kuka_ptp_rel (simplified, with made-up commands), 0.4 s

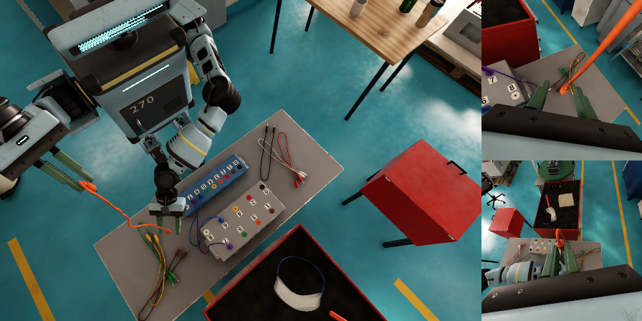R joints 136 45 -66 90 93 -102 33, 445 -258 704, 68 17 -71, 27 -96 2, 11. L joints 107 -14 -114 74 -120 41 -109, 494 -235 234, 53 -47 -71, -66 -75 0, 47. Torso joints 513. Base. Camera 734 -132 1149, -29 26 -92, 63 77 2

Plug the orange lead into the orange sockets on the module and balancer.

R: GRIP(0.5)
L: PTP_REL {A1 -0.04, A2 0.05, A3 -0.02, A4 0.03, A5 -0.06, A6 -0.02, A7 0.03}
L: GRIP(9.3)
